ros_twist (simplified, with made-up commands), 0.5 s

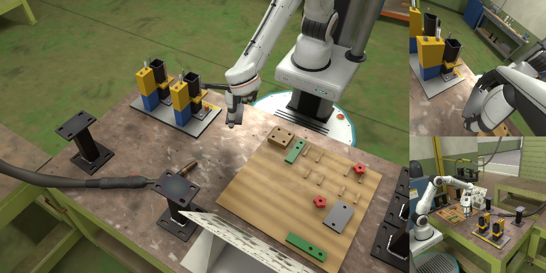R 548 -100 146, 5 -4 -100, -90 -43 -3, 98, tips 22 8 177, 34 127 178, 9 127 178, -15 61 79, -31 60 72. Base. Camera 1274 324 981, -52 -40 -76, -57 82 -5

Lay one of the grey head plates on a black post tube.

twist: {linear: {x: -0.027, y: -0.127, z: 0.143}, angular: {x: -0.08, y: -0.01, z: 0.67}}
gripper: {position: 0.083}
thumb: {thumb_x: 0.000, thumb_y: 0.000, thumb_z: 0.000}
index: {index_x: 0.000, index_y: 0.000, index_z: 0.000}
middle: {middle_x: 0.000, middle_y: 0.000, middle_z: 0.000}
ring: {ring_x: 0.000, ring_y: 0.000, ring_z: 0.000}
little: {little_x: 0.000, little_y: 0.000, little_z: 0.000}
cmd_vel: {linear: {x: 0.000, y: 0.000}, angular: {z: 0.000}}
